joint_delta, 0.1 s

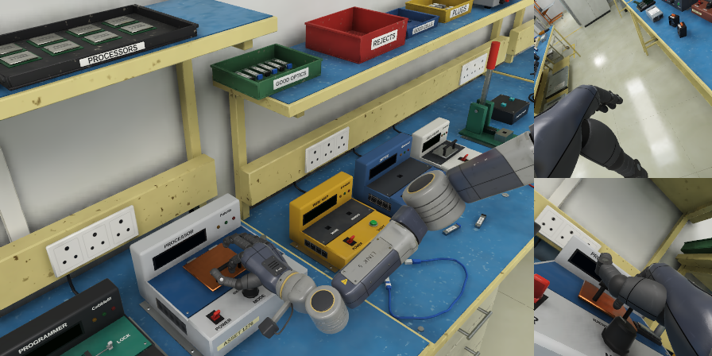R joints 58 49 -82 45 -36 -81 113, 482 -669 91, 0 -77 -64, 1 -64 77, 0, tips 79 74 78, 21 51 124, 4 102 125, -13 103 122, -29 101 103. L joints 20 105 -71 99 -107 94 -95, 473 -9 386, -2 -18 -98, -100 -7 3, 96, tips 15 12 123, 21 -106 124, 4 -106 125, -13 -107 122, -28 -104 102. Torso joints 623. Camera 979 -38 836, -57 -61 -54, -72 69 -2

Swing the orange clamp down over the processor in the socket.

R499499501499500500501500t499500500i500504501m500500500r500500500l502500500
